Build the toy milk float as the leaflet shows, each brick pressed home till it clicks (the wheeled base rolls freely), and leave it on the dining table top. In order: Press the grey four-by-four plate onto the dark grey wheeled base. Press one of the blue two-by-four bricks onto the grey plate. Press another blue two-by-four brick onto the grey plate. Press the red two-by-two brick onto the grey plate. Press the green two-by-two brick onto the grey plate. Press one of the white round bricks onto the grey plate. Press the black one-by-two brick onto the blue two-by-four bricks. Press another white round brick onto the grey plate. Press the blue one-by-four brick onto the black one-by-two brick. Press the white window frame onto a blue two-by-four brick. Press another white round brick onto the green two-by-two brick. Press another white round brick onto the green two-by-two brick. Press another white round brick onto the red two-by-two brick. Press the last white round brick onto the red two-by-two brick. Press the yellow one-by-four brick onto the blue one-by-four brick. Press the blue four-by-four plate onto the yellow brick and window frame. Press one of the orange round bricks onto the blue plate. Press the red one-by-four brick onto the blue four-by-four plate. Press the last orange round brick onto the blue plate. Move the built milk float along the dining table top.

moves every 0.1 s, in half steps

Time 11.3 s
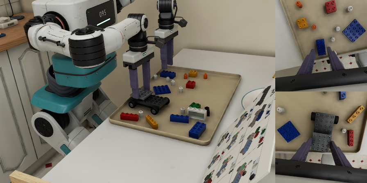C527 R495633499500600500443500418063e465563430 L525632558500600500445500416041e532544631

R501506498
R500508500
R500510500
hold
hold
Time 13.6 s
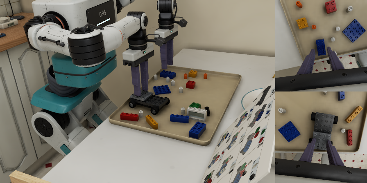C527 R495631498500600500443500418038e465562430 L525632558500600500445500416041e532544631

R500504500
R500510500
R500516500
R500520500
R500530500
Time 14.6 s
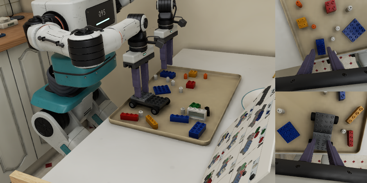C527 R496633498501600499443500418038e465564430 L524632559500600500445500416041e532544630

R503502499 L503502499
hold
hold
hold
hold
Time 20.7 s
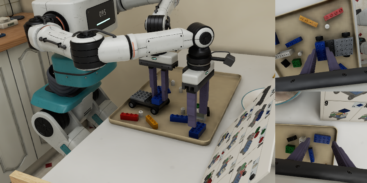C527 R539632448501600499445500416075e465565430 L512633487501600500418500557030e528552559

L500518500
L499524502
L499528502
hold
hold
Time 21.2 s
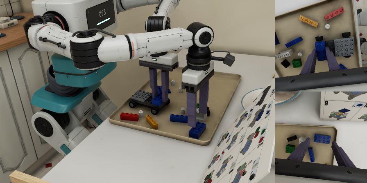C527 R539632448501600499445500416075e465565430 L512634487501600500418501557030e529553559

hold
R500514496 L497512501
R500526491 L496502503
R500534491 L499500502
R501534498500502500500
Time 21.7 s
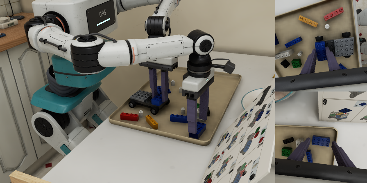C527 R539638446500600500445500417075e465567430 L512634487500600500418500557030e529553559

R500528500
R500520500
R500510500
hold
hold
R500500500500500500475 L500500500500500500510
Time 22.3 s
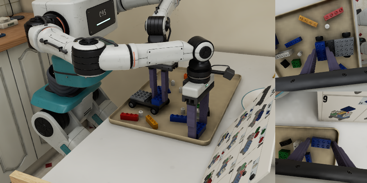C527 R539641446500600499444500417075e465569430 L512634487500600500418500557030e529553559

hold
hold
hold
hold
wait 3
L500482500
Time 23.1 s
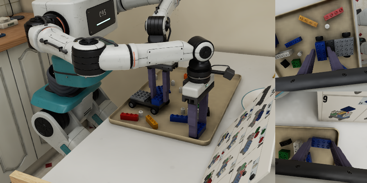C527 R539641446500600499444500417063e465569430 L512634487500600500418500557040e529553559

L500466500
L503462504500496500500
L509468509500488500500e501474514
L523482529499466502500
R499498502 L539494549500444500500
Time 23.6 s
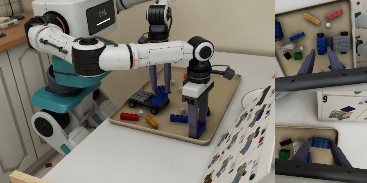C527 R539641446500600500444500417063e465569430 L514625490500600499411501546040e530548563

R498484504 L550500562502428501500
R494464506 L556500569502418501500e524484568
R483436523 L558500573500414500500e521482573
R471418541502500501500 L558500573500414500500e517484573
R454432559 L558500573502416501500e512486570
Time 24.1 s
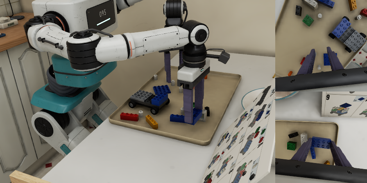C527 R535628452501600500444500417063e463563428 L529625509500600499404500470040e536544583

R440460576 L557504570502416501500e508488568
R435484585501502503500 L557516570500416500500e507496566
R434494591 L555528567500420500500e507504558
R432500590 L542530553502438501500e505508541
R433502589502502501500 L527524533502458501500e503508524
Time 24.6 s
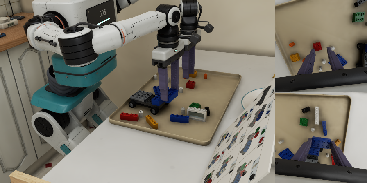C527 R520623473501600499444500417063e460560427 L543630526500600499446499416040e538543600

R440506581 L514514517500480500500
R448508570e516492513
R463516551e513500509 L500500500501500498500
R477520529e510506508 L500500500
R491514513
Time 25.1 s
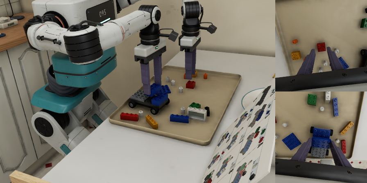C527 R505626491500600500443500418063e463560429 L546632529500600500458500409040e539544601

R497504505
hold
hold
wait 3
R500504500
R500508500500502500500
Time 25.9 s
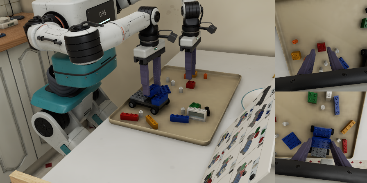C527 R505626492500600500443500418063e463560429 L546632529500600500458500409040e539544601

R500512500
R500514500
R501516498
R503516499
R503512499
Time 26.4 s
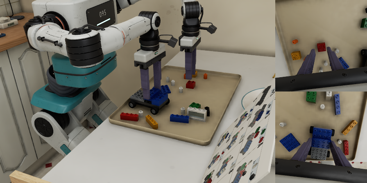C527 R505631491500600500442500418063e463562429 L546632529500600500458500409040e539544601

R500510500
R500510500
R500512500
R500508500
hold
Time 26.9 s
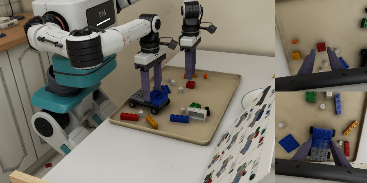C527 R505632491500600500442500418063e464563429 L546632529500600500458500409040e539544601

hold
R499512502
R499518502
R500524500
R500528500
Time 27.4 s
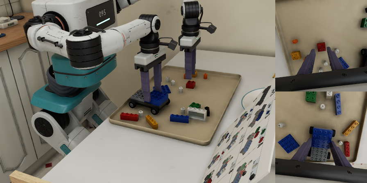C527 R506633491501600500442500418063e464564429 L546632529500600500458500409040e539544601

R497524501
hold
hold
hold
R499512502 L503514495
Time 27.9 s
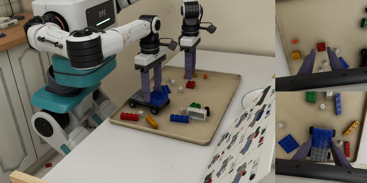C527 R506633491501600500442500418063e464564429 L546632529500600500458500409040e539544601

R497502501 L504526493
L502534496
R500500500 L501534498
R500500500 L500528500
L500520500
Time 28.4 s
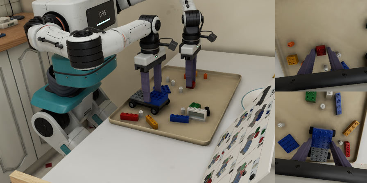C527 R505633491500600500442500418063e464564429 L546640529500600500458500409040e540548599

hold
hold
R500500500500500500510 L500500500500500500478
R500500500500500500509
hold
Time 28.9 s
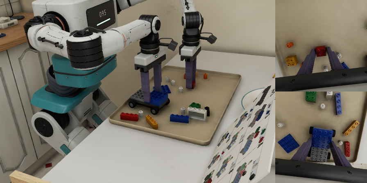C527 R505633491500600500442500418072e464564429 L546642529500600500458500409032e540549599

hold
hold
hold
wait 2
R500484500
R500468500500500500497
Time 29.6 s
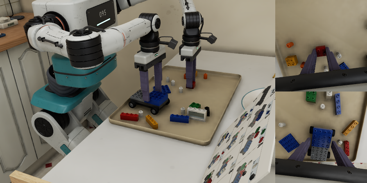C527 R505631491500600500442500418072e464563429 L546642529500600500458500409030e540549599

R503464495
R507468483 L500498500
R514482462500500500489 L500484500
R524496440500500500474 L493464496500502500500e495478502
R533500415 L472436480500504500500e490462490
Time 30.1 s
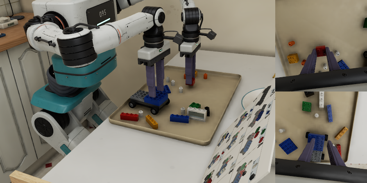C527 R510625481500600500442500418043e460561426 L545636528500600500457500410030e539547600

R538500402499502502500 L447418464500506500500e486454476
R536502406 L422434450502508501500e483460456
R531502419 L407462440502510501500e483472436
R523504442 L399484435499512502500e481482426
R515506465 L397496434499512502500
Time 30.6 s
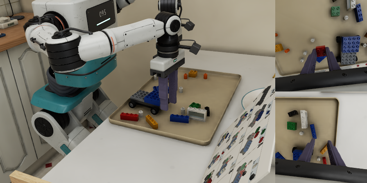C527 R518626460499600500442500419043e453562422 L521623513500600500449501414030e535537586

R506504485 L400502436499510502500
L407506437499510502500
L427514451499508502500
L451520469497506501500e482504458
L476514485
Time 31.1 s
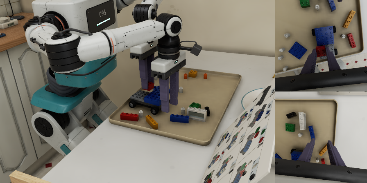C527 R518626458500600500442500419043e453562422 L502626500500600500443500418030e528537567

hold
hold
hold
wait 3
L499504502
L497508501
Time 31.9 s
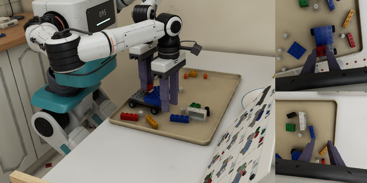C527 R518626459500600500442500419043e453562422 L501627500500600499443499418030e528538567

L497512501
L500514500
L503512499
L503508499
L501506498
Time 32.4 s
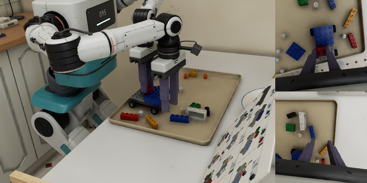C527 R518626458500600500442500419043e453562422 L501630500500600500443499418030e528539566

L500506500
L500508500
L500510500
hold
hold
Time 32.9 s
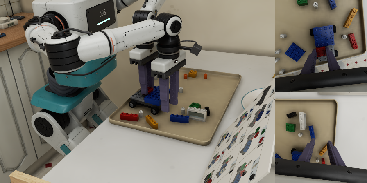C527 R518626459500600500442500419043e453562422 L501631499500600499443499418030e528540566

L500514500
L499522502
L497518501
hold
hold
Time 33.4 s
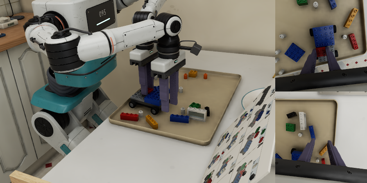C527 R518626459500600500442500419043e453562422 L501632499500600499443500418030e528540565

L499508502
L499502502502500501510
L500500500
hold
L499500502500500500500
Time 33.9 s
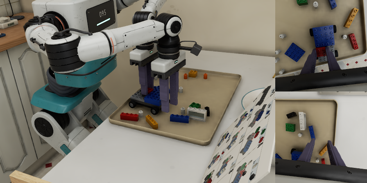C527 R518626458500600500442500419043e453562422 L501632499500600500443500418030e528540565

hold
L500500500
hold
hold
hold
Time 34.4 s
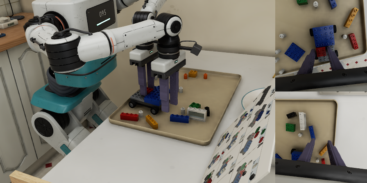C527 R518626458500600500442500419043e453562422 L501632500500600500443500418040e528540565

hold
R504502502 L500498500
R516502513 L500482500
R530504528 L500468500
R550508550 L503464504500502500500
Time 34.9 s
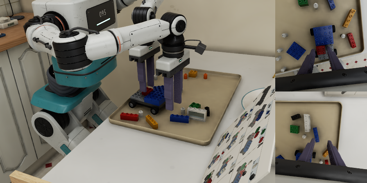C527 R522627462500600500442500419043e457562424 L501628500500600500443500418040e528539566

R568512567501502498500 L507468513500508500495e501480519
R576510574 L518482537500528500500e514488542
R573506570 L532496563500548500489e528502566
R559508555 L542500582500562500500e535510585
R537510536 L546500591500568500487e533512598
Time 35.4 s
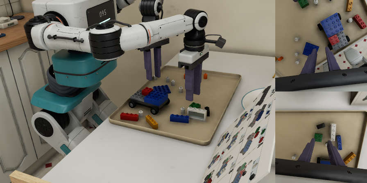C527 R541629480499600500441500419043e476563441 L509624515500600499415500447026e533537581

R518508517 L547500594502572501500e526516603
L548504595503572499500e518522604
L547522594501570498500e512530603
L542540589503568499500e507536595
L533538568503554499500e501532569
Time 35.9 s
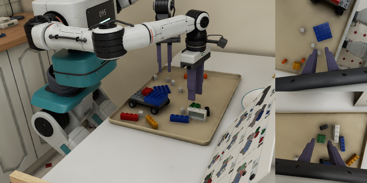C527 R542630482500600500441500419043e478564443 L520628538500600499400500506026e538545610

L523528545503534499500e498520545
L511514522503516499500
L503504506
L500500500500500500500
hold
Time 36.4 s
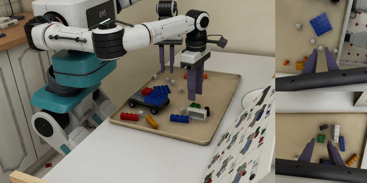C527 R543630482500600500441500419043e478564443 L523632545500600500402500522026e538548616

hold
R500536500
R500568500
R499558502
R500528500
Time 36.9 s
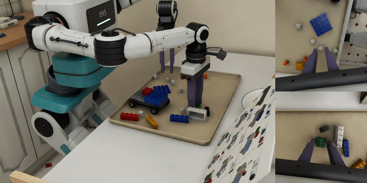C527 R543641482500600500441500419043e478569443 L523632544500600500402500522026e538548616

R500510500
hold
hold
R500500500500500500476
hold
hold
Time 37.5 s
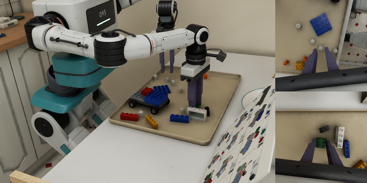C527 R543641482500600500441500419031e478569443 L523632544500600500402500522026e538548616

hold
hold
hold
R500484500
R497462501
R481434506
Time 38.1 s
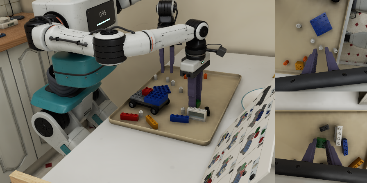C527 R542636482500600500441501419031e478567443 L523632544500600500402500522026e538548616

R462418511
R438428518499498502500
R413450525
R402474528e463480464
R400494529e465488467
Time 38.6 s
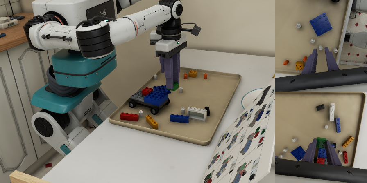C527 R521621488501600499442500419031e470559435 L523632544500600500402500522026e538548616

R400502529
R401502530
R401504530501498503500
R405508528
R427516521
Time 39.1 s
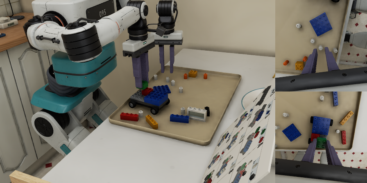C527 R497622495501600499443500418031e462558428 L523632544500600500402500522026e538547616

R452520517
R475514509
R492506502
hold
hold
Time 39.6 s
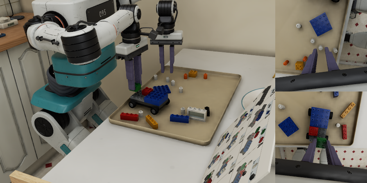C527 R490625497500600500443500418031e462560428 L523632544500600500402500522026e538547616

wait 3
R500502500
R497506501
R497512501
R500516500
R502518501
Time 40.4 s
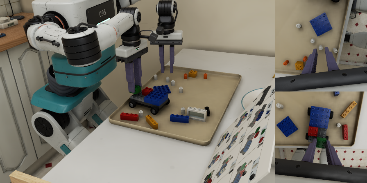C527 R490628497500600500443500418031e462561428 L523632544500600500402500522026e538547616

R504518500
R503514499
R500508500
R500508500
R500510500
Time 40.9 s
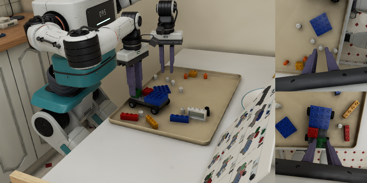C527 R490631497500600500442500418031e462563428 L523632544500600500402500522026e538547616

R500508500
hold
hold
R500512500
R500518500
hold
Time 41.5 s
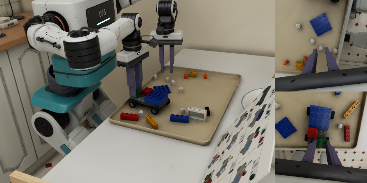C527 R490632497500600500442500418031e462563428 L523632544500600500402500522026e538547616

R499514502
hold
hold
R500514500
R500512500 L503506499
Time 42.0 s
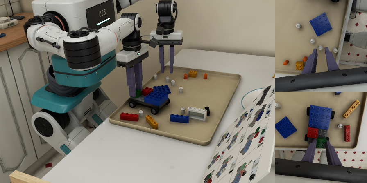C527 R490632497500600500442500418031e462564428 L523632545500600500402500522026e538547616

R500506500 L503530499
R500500500 L503552499
L501544498
L501522498
L500508500
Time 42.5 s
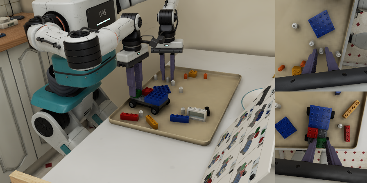C527 R490632497500600500442500418031e462563428 L524641544500600500402500522026e539552614

hold
hold
R500500500500500500510 L502500501500500500474
hold
hold
hold
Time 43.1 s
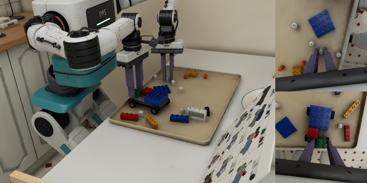C527 R490632497500600500442500418041e462563428 L524641544500600500402500522018e539552615

hold
hold
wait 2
R500484500
R500466500
R503462499500496500500e497472501
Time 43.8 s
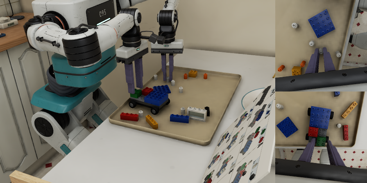C527 R490627497500600500443500418041e462562428 L524641544500600500402500522014e539552615

R512468495500490500496
R535482487500468500500
R560494478500444500493 L500498500
R577500472499428502500 L498484499
R586502467500420500500 L496464495500502500500
